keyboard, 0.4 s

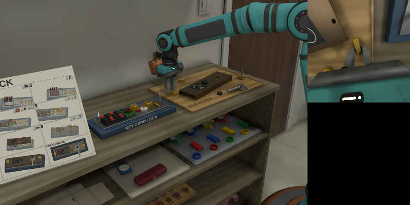R 53 563 1292, 0 100 0, -75 0 -66, 23. Base. Camera 592, -2 43 90, 100 4 0

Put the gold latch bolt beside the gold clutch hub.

> r3 x23
